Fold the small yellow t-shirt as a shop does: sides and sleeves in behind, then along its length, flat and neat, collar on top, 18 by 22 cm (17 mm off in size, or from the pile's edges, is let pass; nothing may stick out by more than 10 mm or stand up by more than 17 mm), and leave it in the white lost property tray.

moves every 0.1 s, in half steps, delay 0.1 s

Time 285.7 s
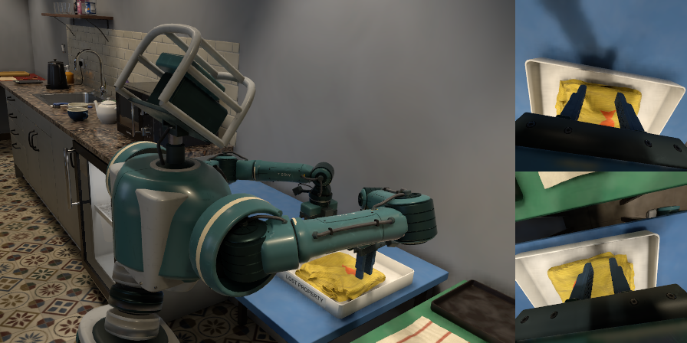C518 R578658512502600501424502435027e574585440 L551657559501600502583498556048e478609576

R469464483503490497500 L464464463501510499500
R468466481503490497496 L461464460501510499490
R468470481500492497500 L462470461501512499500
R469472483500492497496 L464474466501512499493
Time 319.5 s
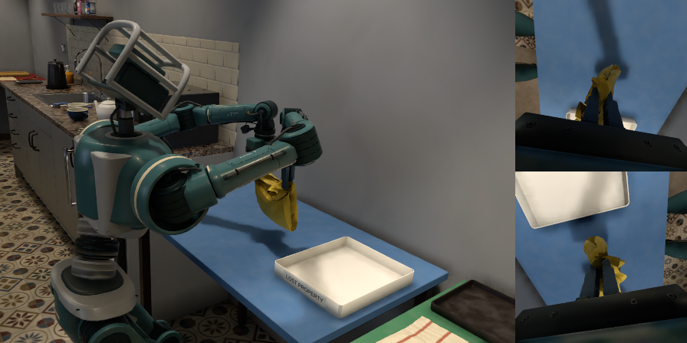C518 R527623577500600499421499439007e528568502 L508621603499600500581501558008e440582630

B500505500
hold
hold
hold
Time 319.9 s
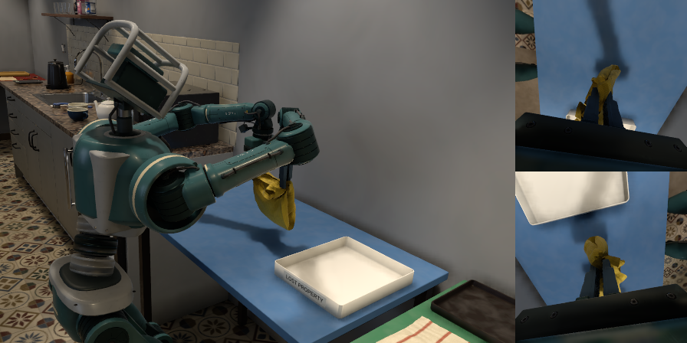C518 R526623579500600499421499439007e526568504 L506621604499600500581501558008e438582632

hold
hold
hold
hold
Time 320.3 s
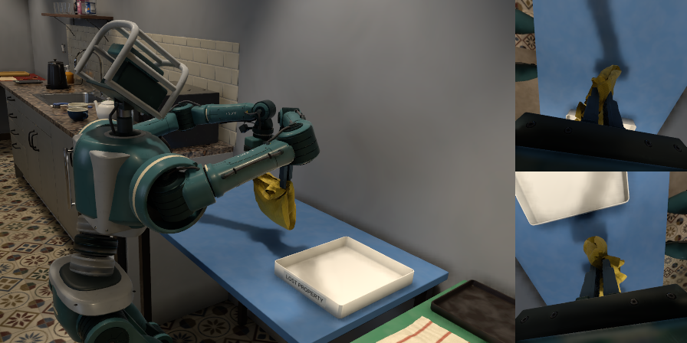C518 R526623579500600499421499439007e526568504 L506621604499600500581501558008e438582632

hold
R499500499 L499502499
R496502499 L496502499
R492506497 L493506498
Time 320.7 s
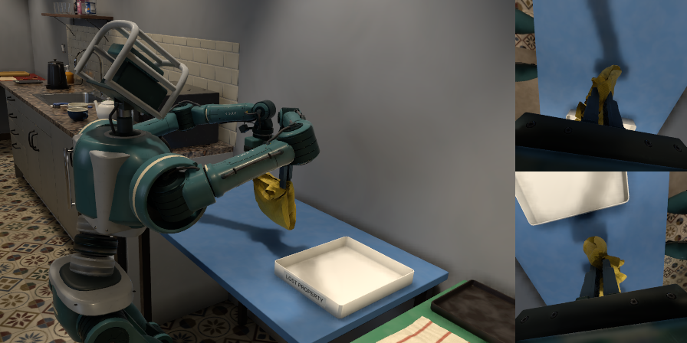C518 R526623579500600499421499439007e526568504 L506621604499600500581501558008e438582632

R489508497 L489508497
R485512496500498500500 L485512496500502500500
R482514496 L482514496
R479518493501498501500 L480520494500502500500
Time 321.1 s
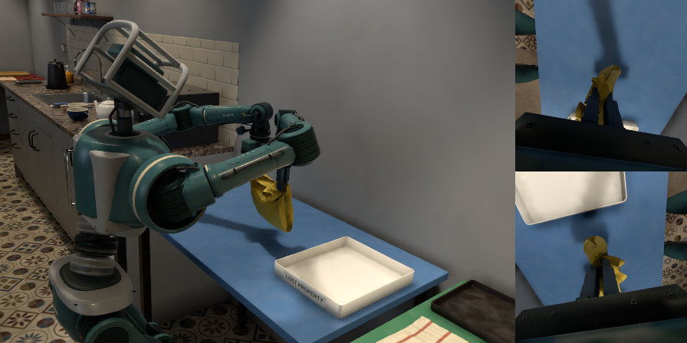C518 R524625578500600499421499438007e526569503 L504623603499600500582500558008e437583633

R479522493501498501500 L479524493500502500500
R479526493500498500500 L479528493500502500500
R479528493500496500500 L479530493499502499500
R483534491 L482534493499504499500
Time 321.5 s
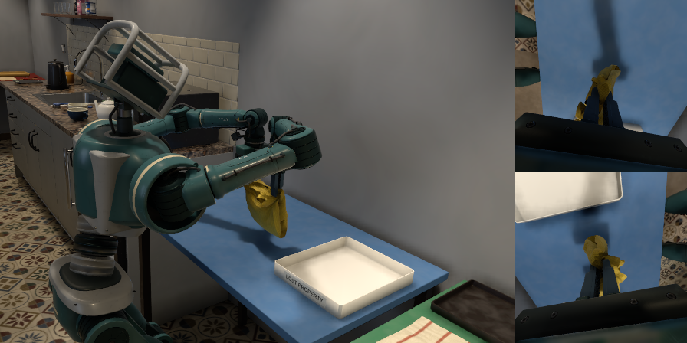C518 R519630576500600499422500437007e527570502 L499629602500600500582500557008e434585636

R486538491 L486538491
R490542493e504510496 L489542491
R494544494 L494544494
R506536503499502501500 L506536503499498504500
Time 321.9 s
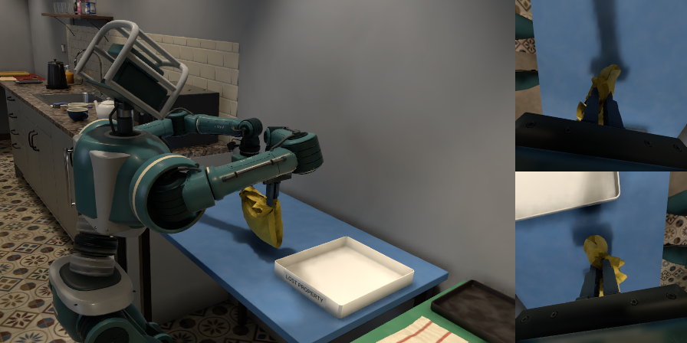C518 R517638575500600500423500436007e528573501 L497637600500600500583500555008e432589638

R520528514499502504500 L520528514497496506500
R535520527497504506500 L534520526497496506500
R542518534494504506500 L542518534496496504500
R543518536496504504500 L543518536496498504500
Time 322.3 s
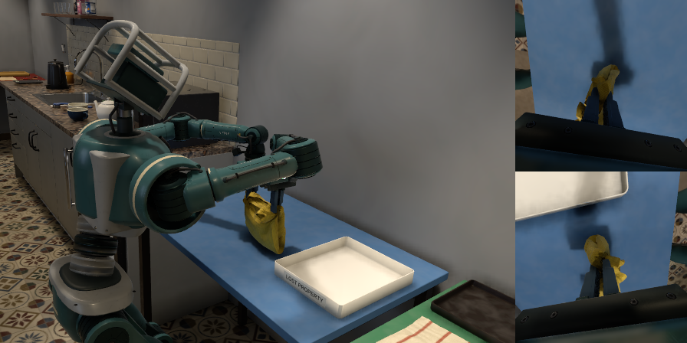C518 R521644578497600498422496438007e529577504 L501642604497600498582504557008e434592637

R541522533497502503500 L541522533497498503500
R541524530497500503500e490520538 L541526530499500504500
R541526530e488520539 L539526529
R539528529e488520534 L536526529
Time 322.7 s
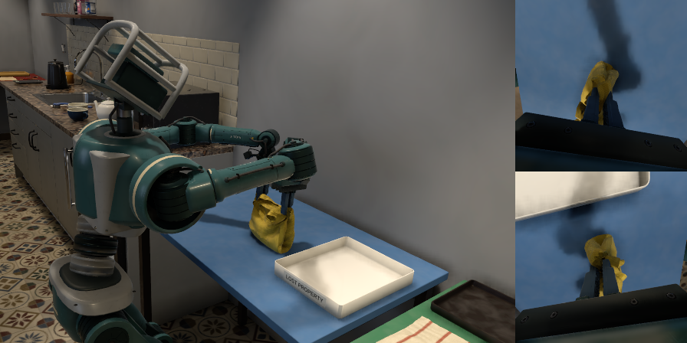C518 R530648585494600495421492439007e527582513 L510647611493600495581508558008e440595632

R535528527 L535528527
R534530526503500497500 L534532526501500496500
R534534526 L532534524
R531536523504500496500 L529534524504500496500
